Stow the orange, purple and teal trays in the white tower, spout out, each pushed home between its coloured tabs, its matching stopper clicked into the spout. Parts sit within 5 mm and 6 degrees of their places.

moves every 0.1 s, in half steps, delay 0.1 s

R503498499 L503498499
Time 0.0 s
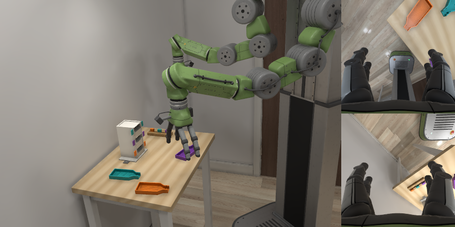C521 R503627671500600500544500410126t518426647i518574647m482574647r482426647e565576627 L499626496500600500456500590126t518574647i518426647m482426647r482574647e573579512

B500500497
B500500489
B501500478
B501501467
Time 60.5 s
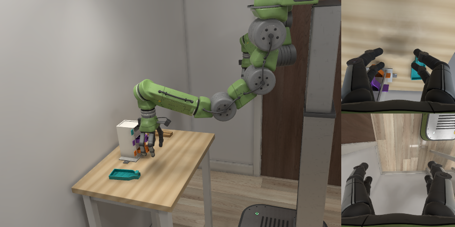C521 R610642727500600500462500408126t518426647i518574647m482574647r482426647e618592652 L466651533500600501467501406068t518542647i518458646m482459646r482542646e541608536

L442526449498492499500
L428530472497492501500
L424530491499494502500
L438522498500494504500
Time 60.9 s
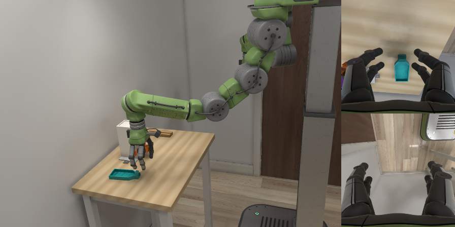C521 R610641727500600500462500408126t518426647i518574647m482574647r482426647e618592652 L454657526502600500471501404068t518542647i518458646m482458646r482542646e528602532

L462512500500496504500
L485506502
L496498502
hold
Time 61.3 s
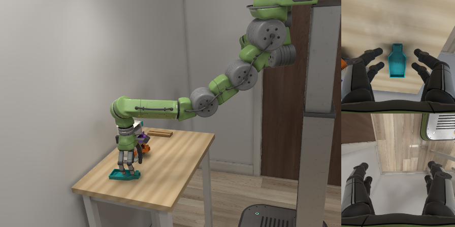C521 R610641727500600500462500408126t518426647i518574647m482574647r482426647e618592652 L447660526500600500473500404068t518542647i518458646m482458646r482542646e523600532

hold
hold
hold
L502506501
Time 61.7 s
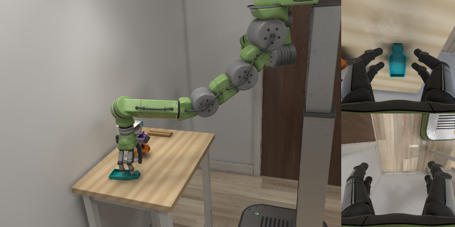C521 R610641727500600500462500408126t518426647i518574647m482574647r482426647e618592652 L447660526500600500473500404068t518542647i518458646m482458646r482542646e524600532

L502516501
L502526501
L500534500500498500500
L502536501
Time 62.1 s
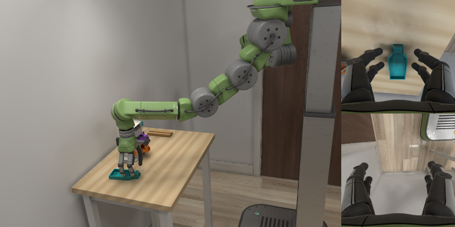C521 R610641727500600500462500408126t518426647i518574647m482574647r482426647e618592652 L446664526500600500474500404068t518542647i518458646m482458646r482542646e523600532

L502528501t500497500i500503500m500503500r500497500
L503516499t500492500i500508500m500508500r500492500
L503508499t500488500i500512500m500512500r500488500
Lt500488500i500512500m500512500r500488500
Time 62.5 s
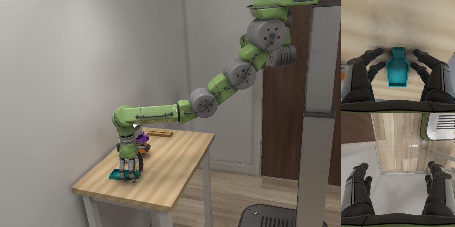C521 R610641727500600500462500408126t518426647i518574647m482574647r482426647e618592652 L446669526500600500474500403058t518537647i518463646m482463646r482538646e523600532

Lt500488500i500512500m500512500r500488500
L503502499t500487500i500512500m500499500r500501500
Lt500499499i500502499m500502499r500498499
Lt500492496i500512495m500518495r500482495
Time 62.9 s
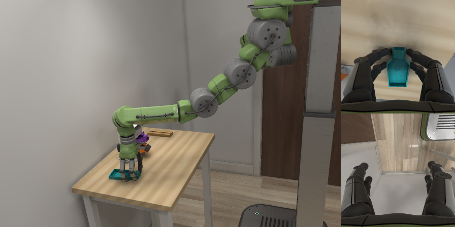C521 R610642727500600500462500408126t518426647i518574647m482574647r482426647e618592652 L446669526500600500474500403029t518522647i518477647m482466647r482535647e523600532

Lt500478489i500532484m500541484r500459485
Lt500465480i500547469m500557468r500443469
Lt500466480i500545469m500558465r500442466
hold
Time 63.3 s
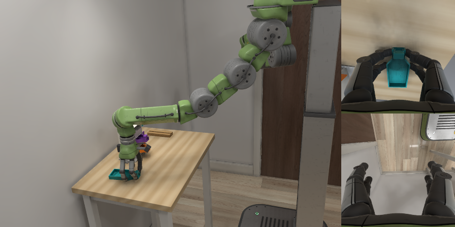C521 R610641727500600500462500408126t518426647i518574647m482574647r482426647e618592652 L446670526500600500474500403021t518519644i518482644m482468646r482533646e523600532

Li500544470
hold
L503494499
L503486499
L506470501
L514456504500502500500
L531444510500504500500
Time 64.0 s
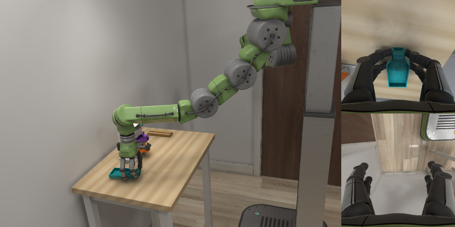C521 R610641727500600500462500408126t518426647i518574647m482574647r482426647e618592652 L447665526500600500474500403021t518519644i518482644m482468646r482533646e525601533

L550440514500504500500
L567440520500504500500
L578440526501506498500
L577444535499508497500
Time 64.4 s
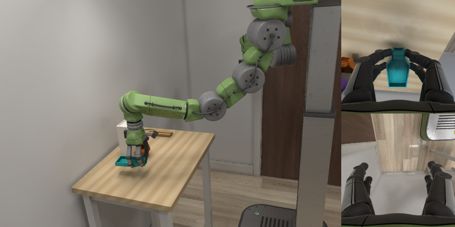C521 R610641727500600500462500408126t518426647i518574647m482574647r482426647e618592652 L459653530499600500471500404021t518519644i518482644m482468646r482533646e536607535

L569448544499508497500
L560452560501506498500
L552456572501506498500
L544462578499508497500
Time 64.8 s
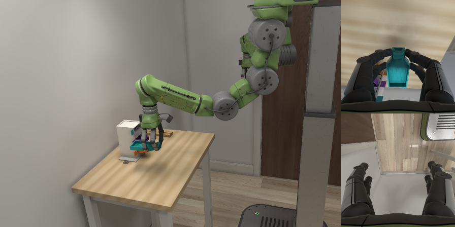C521 R610641727500600500462500408126t518426647i518574647m482574647r482426647e618592652 L473642541499600500466499406021t518519644i518482644m482468646r482533646e547606539

L533466576499508497500
L518476563
L506486544501504498500
L497494524
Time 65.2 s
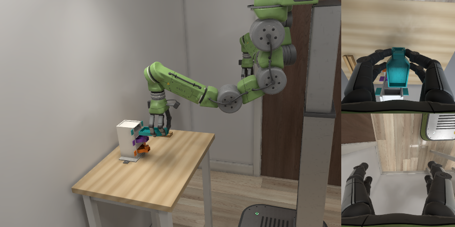C521 R610642728500600500462500408126t518426647i518574647m482574647r482426647e618592652 L479636557500600499462499408021t518519644i518482644m482468646r482533646e549601544

L494498510503500499500
L496500502
hold
hold
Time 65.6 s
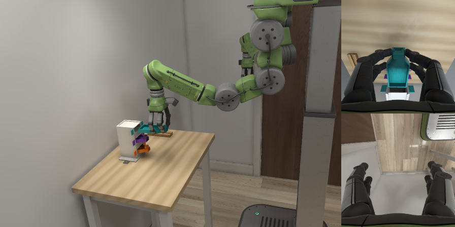C521 R610642727500600500462500408126t518426647i518574647m482574647r482426647e618592652 L477636559500600500462500408021t518519644i518482644m482468646r482533646e548601544

hold
hold
L497500501
L492502502501500503500
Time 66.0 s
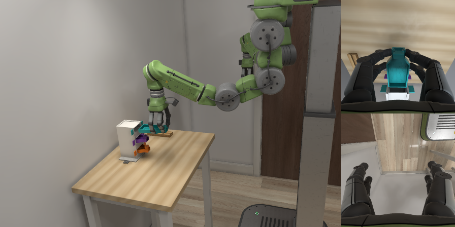C521 R610642727500600500462500408126t518426647i518574647m482574647r482426647e618592652 L477636559500600500462500408021t518519644i518482644m482468646r482533646e548601544

L486502503502500504500e490502501
L480500506502500504500e486496503
L475500510e480492506
L469500512e474490508
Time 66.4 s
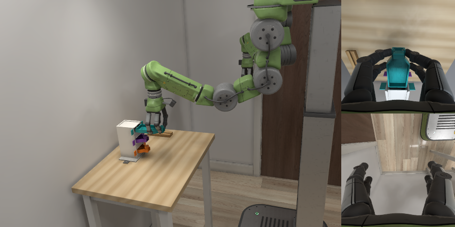C521 R610642727500600500462500408126t518426647i518574647m482574647r482426647e618592652 L473636561498600501462500408021t518519644i518482644m482468646r482533646e545600545

L463500515e469484509
L457500516t500475487i500535480m500548477r500453478e463480510
L457500516t500491497i500513496m500518496r500482496e462482512
L460500516t500501500i500500501m500500501r500500501
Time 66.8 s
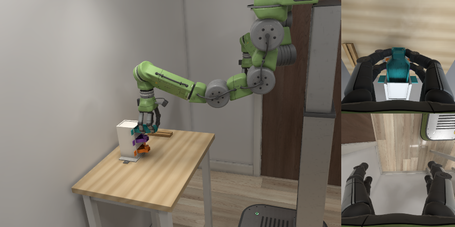C521 R610642727500600500462500408126t518426647i518574647m482574647r482426647e618592652 L463637565499600501462500408023t518520645i518481644m482467646r482534646e537596548

L469500512t500501500i500499500m500499500r500501500
L480498506t500501500i500499500m500499500r500501500
L492500502t500501500i500499500m500499500r500501500
Lt500507500i500493500m500495500r500504500
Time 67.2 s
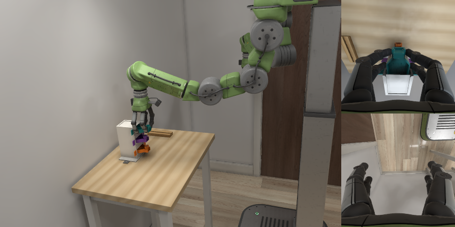C521 R610642727500600500462500408126t518426647i518574647m482574647r482426647e618592652 L459637566498600501462500408028t518522645i518479645m482465646r482536646e532595549

Lt500518501i500481501m500489500r500511500
Li500483501m500491500
Lt500510501i500488501m500496500r500505500
Lm500501500r500499500
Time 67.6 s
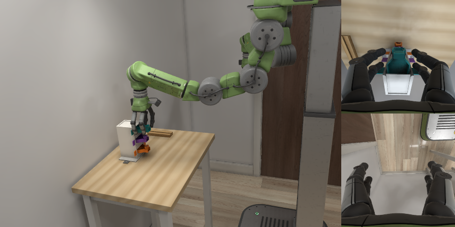C521 R610642727500600500462500408126t518426647i518574647m482574647r482426647e618592652 L459637566498600501462500408061t518539646i518462646m482456647r482545646e532595549

Lm500504500r500496500
L508498495r500495500
L514498492r500496500
L521498489499500497500
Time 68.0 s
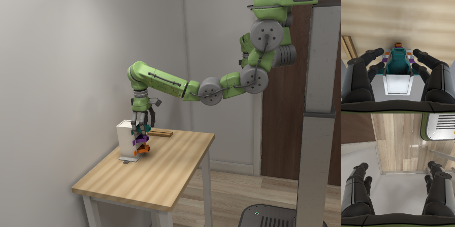C521 R610642727500600500462500408126t518426647i518574647m482574647r482426647e618592652 L460637566498600501462500408063t518539646i518461646m482460647r482541646e534595549

L527496486498500496500t500497500i500503500m500503500r500498500
L523496488t500492500i500508500m500508500r500493500
L512498491t500488500i500512500m500512500r500488500
L504500498t500497500i500502500m500503500r500496500
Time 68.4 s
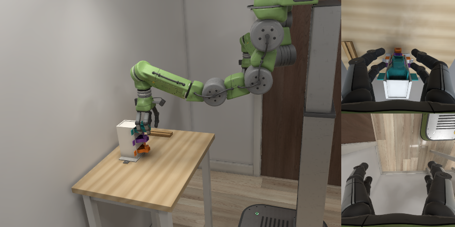C521 R610642727500600500462500408126t518426647i518574647m482574647r482426647e618592652 L464636564500600500462500408049t518532646i518467646m482467647r482535646e537596548

L497498501t500489498i500516497m500517497r500483497
L488498504t500498500i500502500m500502500r500498500
L482498506t500494499i500509498m500509498r500491498
L482500506t500502501i500497501m500498501r500502501
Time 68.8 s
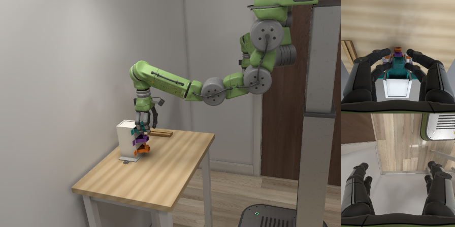C521 R610642727500600500462500408126t518426647i518574647m482574647r482426647e618592652 L462636565500600500462500408035t518526646i518475645m482475646r482526646e534595548

L485500505t500501501i500498501m500498501
L489498503
L495498501
L497498501
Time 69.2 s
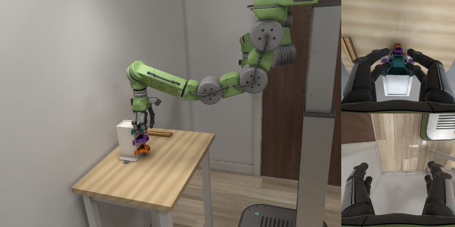C521 R610642727500600500462500408126t518426647i518574647m482574647r482426647e618592652 L459636566500600500462500408038t518527647i518474646m482472647r482528646e532594549

hold
hold
L507498497
L516498493
L532496486r500498500
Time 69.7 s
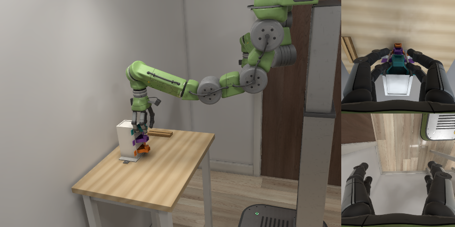C521 R610642727500600500462500408126t518426647i518574647m482574647r482426647e618592652 L460636566500600500462500408038t518527647i518474646m482472647r482528646e533594549

L546492479t500503500i500496500m500498500r500502500
L561488474t500509500i500491500m500492500r500508500
L570486470t500514500i500486500m500487500r500514500
L569484472t500516500i500483500m500483500r500517500
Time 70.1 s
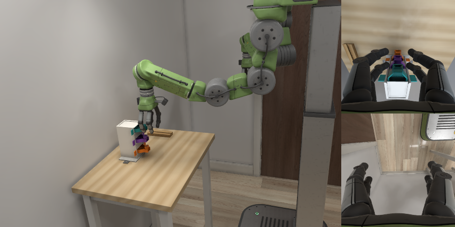C521 R610642727500600500462500408126t518426647i518574647m482574647r482426647e618592652 L470634561499600500461500408049t518533647i518468646m482468647r482532646e544597545

L559484475t500513500i500486500m500486500r500514500
L542488481
L524492487
L511496493
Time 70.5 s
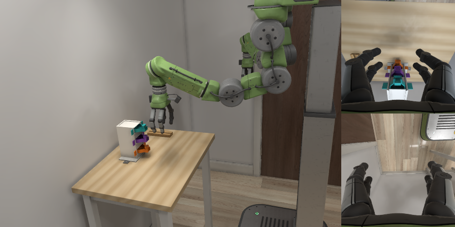C521 R610642727500600500462500408126t518426647i518574647m482574647r482426647e618592652 L482631557499600500461500408079t518548647i518453646m482453647r482547647e553596543

hold
L501500498
hold
Le505468499
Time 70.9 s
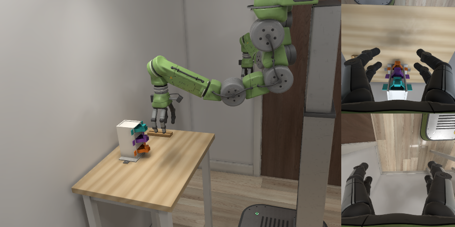C521 R610642727500600500462500408126t518426647i518574647m482574647r482426647e618592652 L482631556500600500462500408080t518548647i518452646m482452647r482548647e553595543

Le505468499
hold
hold
hold
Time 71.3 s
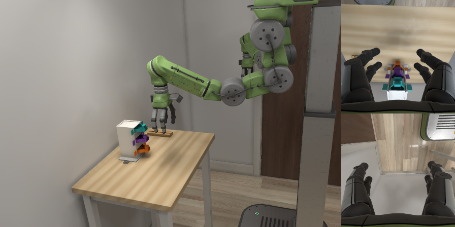C521 R610642727500600500462500408126t518426647i518574647m482574647r482426647e618592652 L482631556500600500462500408080t518548647i518452646m482452647r482548647e553595543

hold
hold
hold
hold
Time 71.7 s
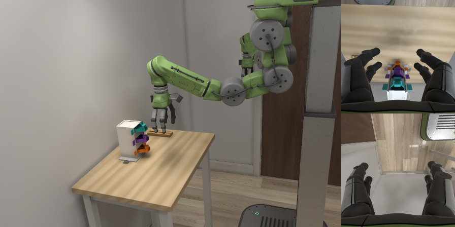C521 R610642727500600500462500408126t518426647i518574647m482574647r482426647e618592652 L482631556500600500462500408080t518548647i518452646m482452647r482548647e553595543

done
